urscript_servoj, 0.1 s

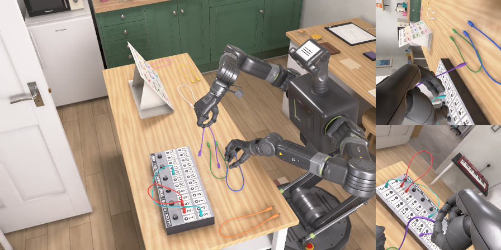R joints 130 10 -86 73 87 -85 53, 568 32 315, -1 0 -100, 98 19 -1, 0, tips 18 40 107, 19 52 108, 7 45 63, -10 43 56, -22 41 51. L joints 134 55 -114 120 100 -33 -45, 508 118 177, 65 -6 -76, 9 100 0, 24, tips 15 -27 124, 24 -66 125, 6 -66 125, -10 -40 66, -22 -39 60. Torso joints 176. Base. Camera 915 1067 1213, -20 -75 -63, -95 30 -6
servoj([2.2764, 0.1810, -1.5092, 1.2670, 1.5193, -1.4782, 0.9238]) # right
rq_move(255) # right
set_thumb([0.018, 0.040, 0.107]) # right
set_index([0.019, 0.052, 0.108]) # right
set_middle([0.007, 0.045, 0.063]) # right
set_ring([-0.010, 0.043, 0.056]) # right
set_little([-0.022, 0.041, 0.051]) # right
servoj([2.3315, 0.9672, -1.9838, 2.0926, 1.7488, -0.5702, -0.7875]) # left
rq_move(190) # left
set_thumb([0.015, -0.027, 0.124]) # left
set_index([0.024, -0.066, 0.125]) # left
set_middle([0.006, -0.066, 0.125]) # left
set_ring([-0.010, -0.040, 0.066]) # left
set_little([-0.022, -0.039, 0.060]) # left
set_torso([0.176])
set_base([0.000, 0.000, 0.0000])

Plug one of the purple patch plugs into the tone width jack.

servoj([2.2616, 0.1900, -1.5160, 1.2942, 1.5041, -1.4678, 0.9399]) # right
rq_move(254) # right
set_thumb([0.020, 0.061, 0.092]) # right
set_index([0.024, 0.033, 0.093]) # right
set_ring([-0.011, 0.043, 0.056]) # right
set_little([-0.021, 0.041, 0.051]) # right
servoj([2.3038, 0.9345, -2.0385, 2.1534, 1.4900, -0.4860, -0.5688]) # left
rq_move(191) # left
set_index([0.024, -0.067, 0.125]) # left
set_middle([0.006, -0.067, 0.125]) # left
set_ring([-0.010, -0.040, 0.065]) # left
set_little([-0.021, -0.039, 0.060]) # left
set_base([0.000, 0.000, -0.0002])
